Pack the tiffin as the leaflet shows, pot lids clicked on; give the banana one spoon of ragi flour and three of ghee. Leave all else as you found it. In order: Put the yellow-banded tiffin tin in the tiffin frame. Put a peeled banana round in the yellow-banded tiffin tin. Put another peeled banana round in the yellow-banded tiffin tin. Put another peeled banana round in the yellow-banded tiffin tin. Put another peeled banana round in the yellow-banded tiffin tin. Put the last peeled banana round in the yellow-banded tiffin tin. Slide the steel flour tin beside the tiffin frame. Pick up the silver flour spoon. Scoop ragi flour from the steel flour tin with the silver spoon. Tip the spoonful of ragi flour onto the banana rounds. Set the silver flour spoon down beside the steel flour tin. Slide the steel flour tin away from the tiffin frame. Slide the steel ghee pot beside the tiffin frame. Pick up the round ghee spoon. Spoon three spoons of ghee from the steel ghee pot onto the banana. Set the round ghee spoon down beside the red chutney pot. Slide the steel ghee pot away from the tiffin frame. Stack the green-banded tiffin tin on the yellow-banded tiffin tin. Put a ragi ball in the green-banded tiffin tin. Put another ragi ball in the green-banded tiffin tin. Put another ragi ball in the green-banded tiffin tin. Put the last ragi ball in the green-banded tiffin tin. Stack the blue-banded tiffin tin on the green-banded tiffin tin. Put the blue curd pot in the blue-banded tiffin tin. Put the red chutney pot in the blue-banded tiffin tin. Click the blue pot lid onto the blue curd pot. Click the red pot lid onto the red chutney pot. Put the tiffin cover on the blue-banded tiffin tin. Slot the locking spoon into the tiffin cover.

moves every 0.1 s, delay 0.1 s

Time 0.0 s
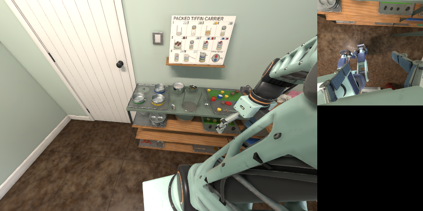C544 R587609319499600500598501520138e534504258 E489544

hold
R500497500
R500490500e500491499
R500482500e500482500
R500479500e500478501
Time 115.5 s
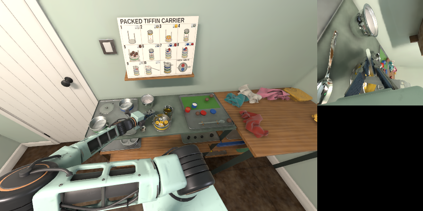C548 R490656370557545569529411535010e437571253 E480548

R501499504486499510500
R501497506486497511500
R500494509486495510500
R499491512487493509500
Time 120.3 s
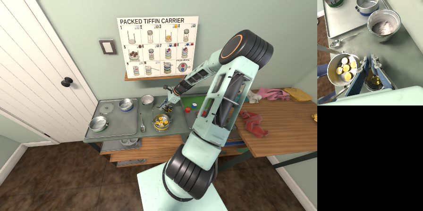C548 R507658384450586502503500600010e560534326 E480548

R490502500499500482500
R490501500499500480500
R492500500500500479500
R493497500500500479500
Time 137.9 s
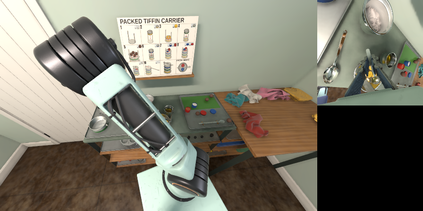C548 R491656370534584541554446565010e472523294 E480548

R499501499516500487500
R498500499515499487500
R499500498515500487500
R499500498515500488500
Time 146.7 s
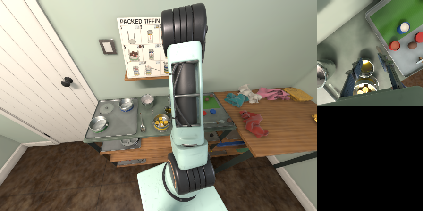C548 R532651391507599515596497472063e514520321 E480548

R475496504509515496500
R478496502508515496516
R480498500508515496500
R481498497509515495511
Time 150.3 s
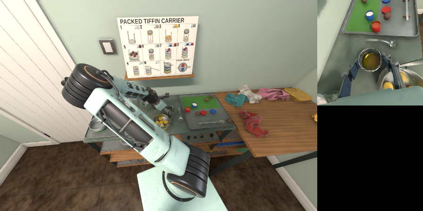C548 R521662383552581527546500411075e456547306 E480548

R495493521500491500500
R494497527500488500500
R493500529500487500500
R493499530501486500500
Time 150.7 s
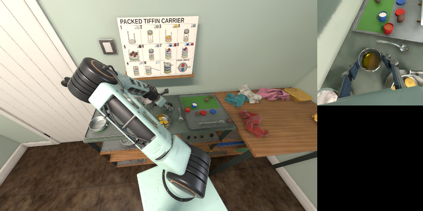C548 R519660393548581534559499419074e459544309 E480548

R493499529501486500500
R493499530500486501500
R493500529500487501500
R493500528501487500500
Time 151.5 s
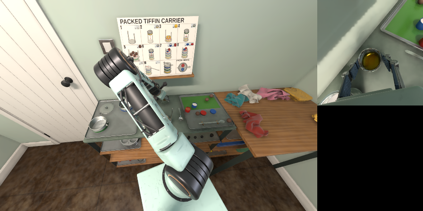C548 R514662414534581548582500443074e471543322 E480548

hold
hold
R500501500500500500519
hold
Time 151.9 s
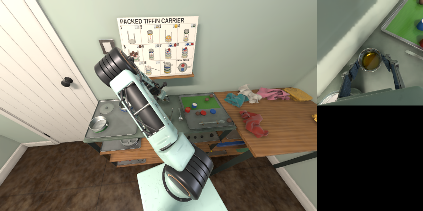C548 R514662414533581549582500443074e471543322 E480548

hold
R500500500
hold
hold
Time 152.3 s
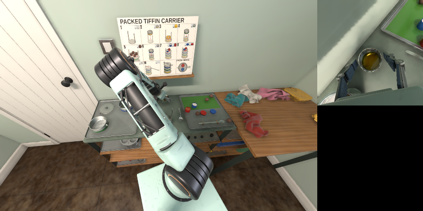C548 R514662414533581549582500443094e471543323 E480548

R498495497
R494485492
R493475483500500500503
R496469473499501501503
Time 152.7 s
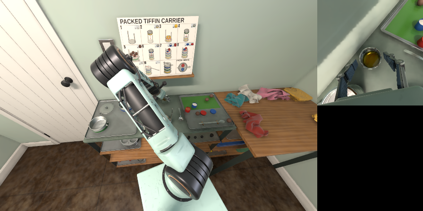C548 R513658412533581549582500443094e470541320 E480548

R491469466497501502504
R479476462496502503500
R465484464495502503506
R455489472494503503500
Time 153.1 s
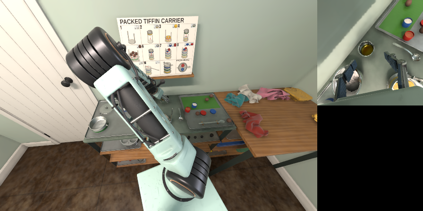C548 R506646397531584545582501442101e471529305 E480548

R450490478494503503504
R448491480495502504500
R448491480495502504504
R448492480494502504500
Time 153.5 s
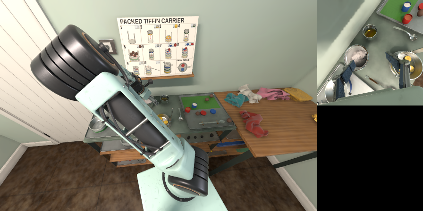C548 R484642387527589537580501439109e468526293 E480548

R449492480494502504504
R448491480495502504500
R449491480495502505503
R449492480495502505500
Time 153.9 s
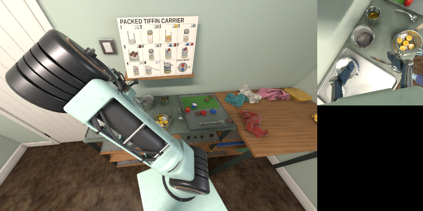C548 R461638378523593529578501437117e466526287 E480548

R450492480495502504504
R448492479494502504500
R448491480494502505504
R449491480495502505500
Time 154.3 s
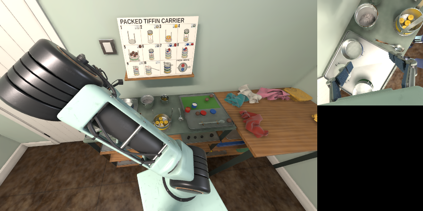C548 R439634370518596521575501434125e463528285 E480548

R449491480495502505504e488512498
R448492479495502505500e487514500
R449492480495502504503
R450492481495502504500
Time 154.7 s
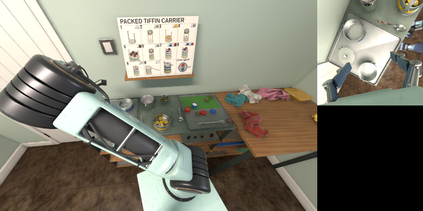C548 R416630361512598514573501432133e458532284 E480548

R453502482494502505503
R459519484494502506500
R470534488494502506500
R485545494495502506500
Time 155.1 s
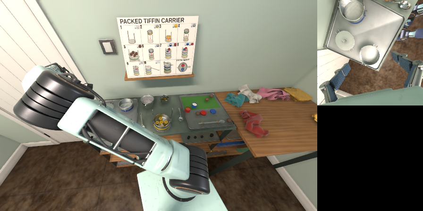C548 R396636353505600504571499429138e451543289 E480548

R496543500497502505500
R501533501498501503500
R501519500498500502500
R501508501
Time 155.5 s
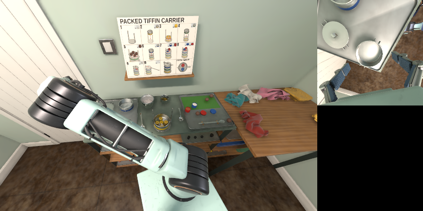C548 R395650352501600500569499428138e449547292 E480548

R500501500500500501500
R500500500
R500500500
hold
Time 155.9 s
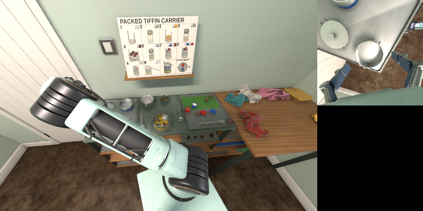C548 R395650353500600500569500428138e449547293 E480548

hold
R500508501
R499518502500499500500
R499526502
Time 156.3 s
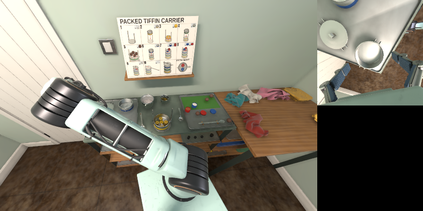C548 R395653353500600500569500428138e449548293 E480548

R499529502500499500500
R500524501
R500517500
R500508500
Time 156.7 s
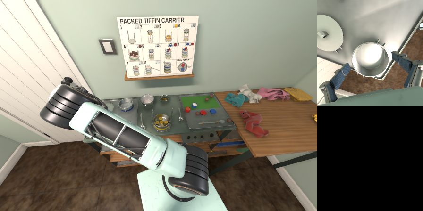C548 R394664353500600500570499429138e446554295 E480548

hold
hold
R500499500500500500469
hold
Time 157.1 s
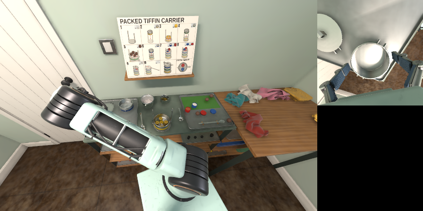C548 R394665353500600500570500429138e446555295 E480548

hold
hold
hold
hold
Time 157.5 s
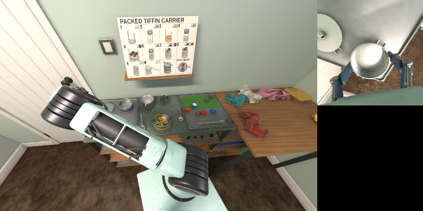C548 R394665353500600500570500429114e446555295 E480548

R500498500
R503490501500500500490e502493495
R508480502e506485494
R523476504500499500500e512475495
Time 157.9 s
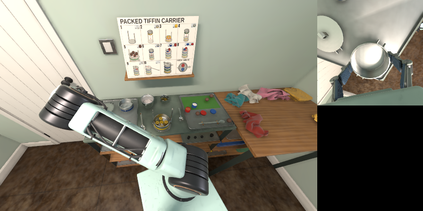C548 R395662354500600500570500429114e446554295 E480548

R538477509
R545478511500499500500
R545479510
R545480510500499499500
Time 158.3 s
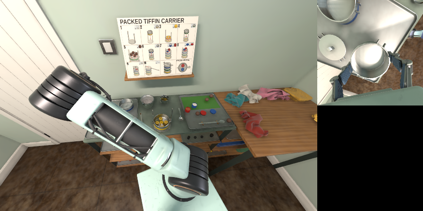C548 R411653357499600500571501430114e453542293 E480548

R547479510
R546479511499499499500
R545480510
R545480510500499499500
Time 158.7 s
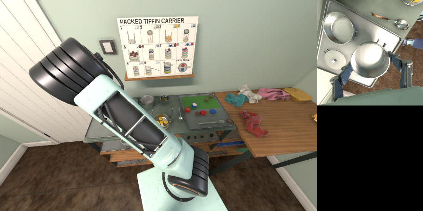C548 R432644361499600500573500431114e464530294 E480548

R546479510e522482498
R546479510500499499500
R545480510
R546479511500499499500
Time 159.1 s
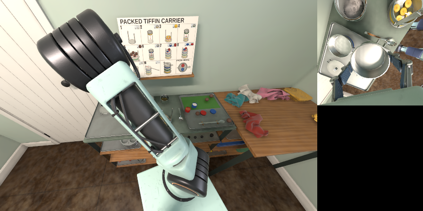C548 R454634366500600500574501432114e478519294 E480548

R546480510
R546480510499499499500
R546479510
R545479510500499500500
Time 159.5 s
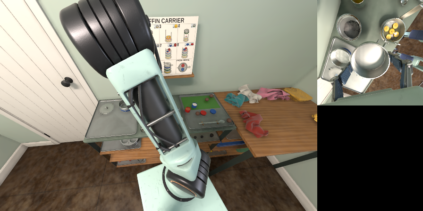C548 R472626369500600500575500434114e486515294 E480548

R546480510
R547480510500499499500
R545481510500499499500
R544483510500499499500
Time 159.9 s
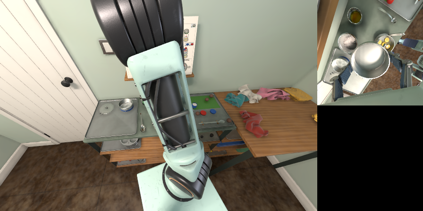C548 R492618374500600500576500435114e496511294 E480548

R540489509e508500505
R527502506500499499500e501502507
R511512503e497503508
R503510501e497503505
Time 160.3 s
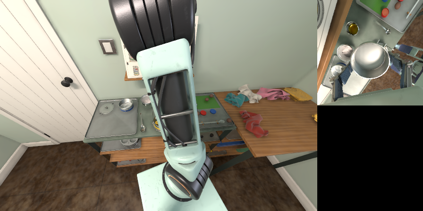C548 R506616377500600500577500436114e500510296 E480548

R501504500500500500500
hold
hold
hold
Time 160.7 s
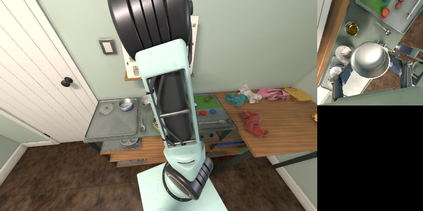C548 R506617377500600500577500436114e499511298 E480548

hold
R500500488
R501500476
R503499466
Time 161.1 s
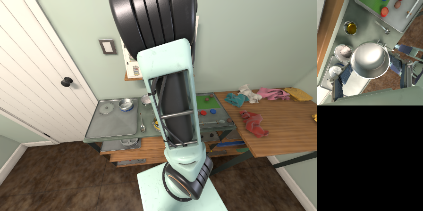C548 R506618372500600500577500436114e502509293 E480548

R503501462
R502504468
R501507477
R501509489
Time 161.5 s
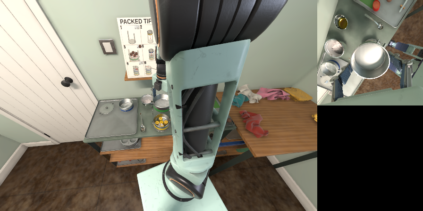C548 R507619359500600501577501436114e510505284 E480548

R500511496
R500514499
R500516500
R500520500
